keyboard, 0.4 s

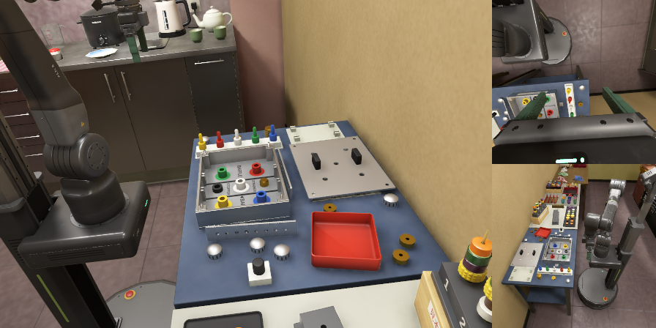R -348 255 1061, 0 100 0, -6 0 100, 110. Base. Camera 608, -5 54 84, 100 10 0

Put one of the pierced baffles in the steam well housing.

> d1 s1 B 50 -40 0.3
